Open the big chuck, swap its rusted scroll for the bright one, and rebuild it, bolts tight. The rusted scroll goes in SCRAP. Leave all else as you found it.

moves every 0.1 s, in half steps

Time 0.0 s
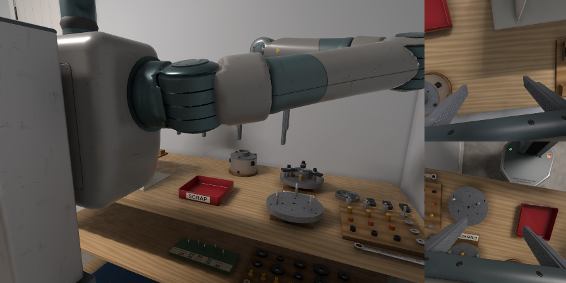C513 R539542438500600500408500540128e596486377 L475558544500600500408500540128e397501511

R498498499 L496498499
R498494499 L496494499
R496486499e499490504 L498486499e506488500
R496472499e499476504 L498472499e506476500
R496458499e499462504 L499456497e507464498
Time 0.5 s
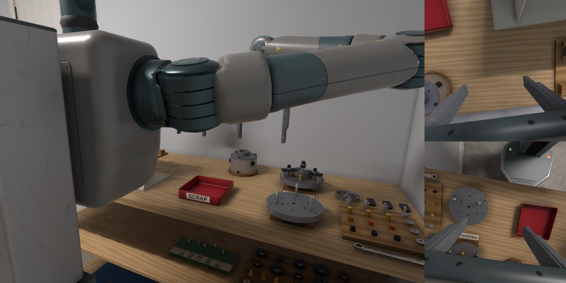C513 R539540438500600500408500540128e596485377 L475556545500600500408500540128e397499511

R497446497e499456504 L497446497e507458498
R497446497e500456506 L497446497e507456498
R496444499e500452506 L496446499e506452500
R498444499e500448506 L498444499e506448500
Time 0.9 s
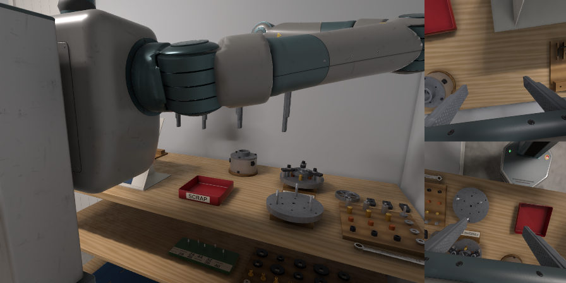C513 R539531438500600500408500540128e596477377 L475548544500600500408500540128e397492511

R498440499e499444504 L498442499e506444500
R496444499e499448504 L496444499e506446500
R496452499e499454504 L497452497e504454500
R496456499e500458504 L497454497e504458500
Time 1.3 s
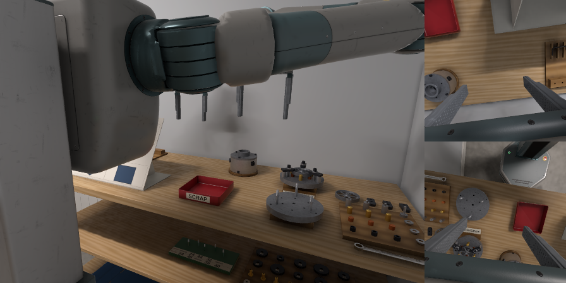C513 R539523438500600500408500540128e596468377 L475539544500600500408499540128e397482511

R496452499e500454504 L496452499e506456500
R496444499e500448504 L496444499e506450500
R496440499e499444504 L496442499e506446500
R496446499e499450504 L496446499e507450498
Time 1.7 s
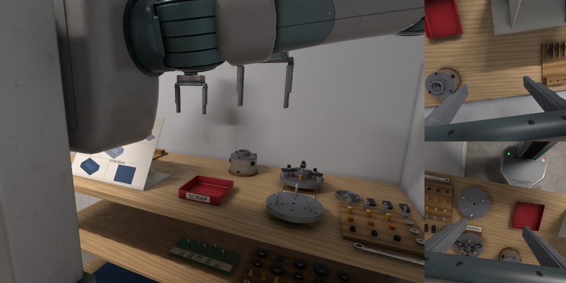C513 R539514438500600500408500540128e596459377 L475531544500600500408500540128e397474511

R496456499e500458504 L496456499e507458498
R498454499e500456504 L498454499e507456498
R498448499e500450504 L499448497e507450498
R498444499e500446504 L499444497e506446500
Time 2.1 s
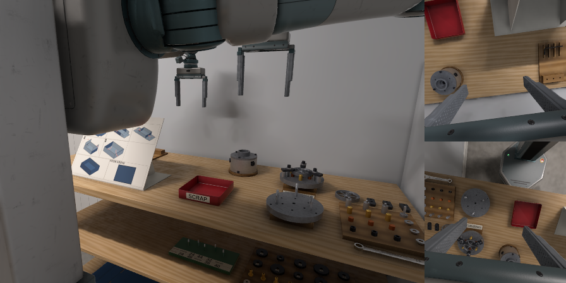C513 R539506438500600500408500540128e596451377 L475523544500600500408500540128e397466511

R497452497e500450504 L497452497e504450500
R497466497e500466504 L496466499e505464498
R496482499e500482504 L496482499
hold
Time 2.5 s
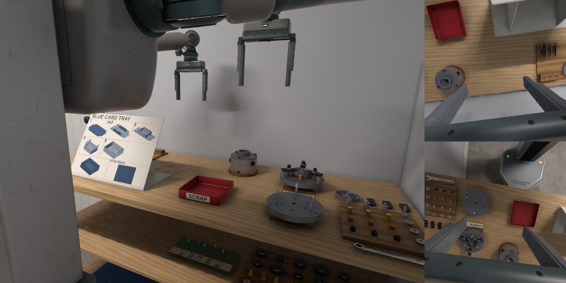C513 R539499438500600500408500540128e597444377 L475515544500600500408500540128e397458511

hold
hold
hold
hold
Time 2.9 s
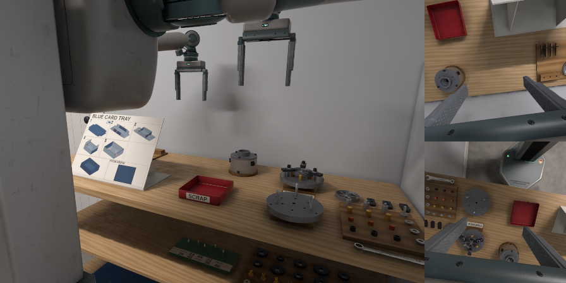C513 R539499438500600500408500540128e597444377 L475515544500600500408500540128e397458511

B500501501
B499510510
B498525524
B496540538
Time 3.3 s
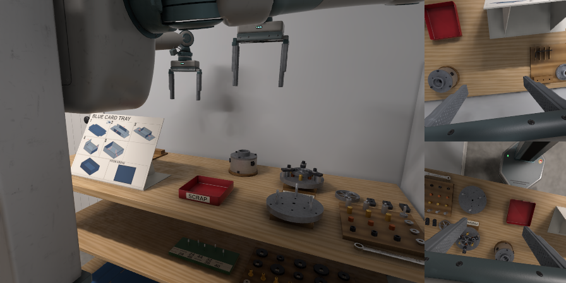C513 R532499444499600500407499536128e592444384 L464515547498600501407498536128e388458511

R476492506 B495547544
B495544542
B497532531
B499515515
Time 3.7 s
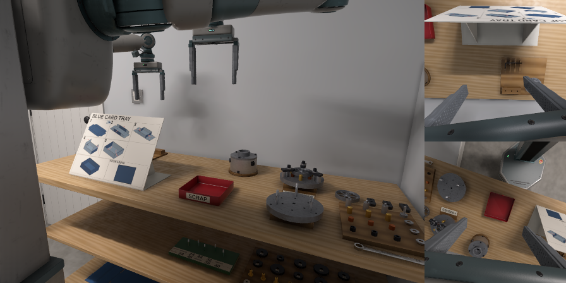C513 R502498460501600499403501526128e572443407 L423516556501600500403501526128e354458511

hold
hold
hold
hold
